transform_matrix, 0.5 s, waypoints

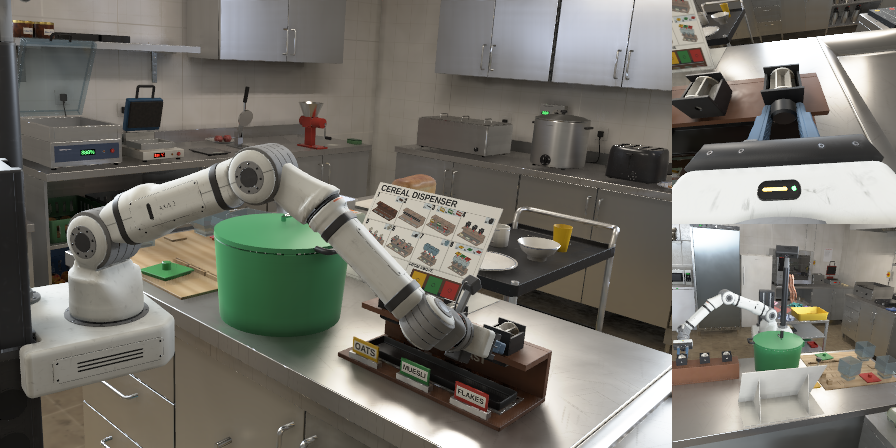R 570 -572 131, 90 13 -42, 14 -99 0, 34. Base. Camera -387 -1312 641, 60 76 -25, 79 -61 5
matrix: 0.420 0.137 0.897 0.570 0.054 -0.991 0.126 -0.572 0.906 -0.004 -0.423 0.131; gripper: 0.034
base: 0.000 0.000 0.000

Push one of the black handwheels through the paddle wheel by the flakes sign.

matrix: 0.419 0.137 0.897 0.570 0.055 -0.991 0.125 -0.572 0.906 -0.003 -0.423 0.132; gripper: 0.045
base: 0.000 0.000 -0.001
